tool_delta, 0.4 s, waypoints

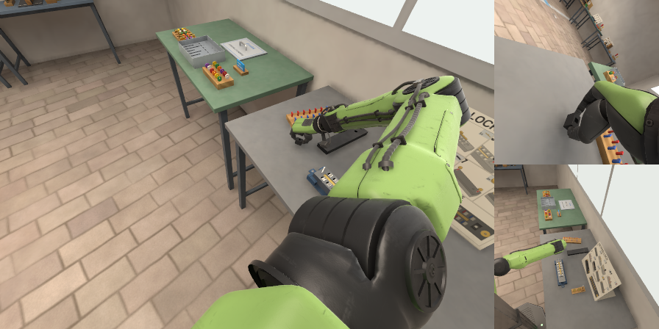R 217 612 616, 13 95 28, -85 -4 52, 12, tips 15 28 124, 15 66 125, 6 44 64, -10 42 57. Base. Head -46 52. Camera 649, 0 78 62, 100 0 0

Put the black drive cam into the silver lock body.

R488501459500500500488t501517495i502484495m500501499r500501499 B500500500
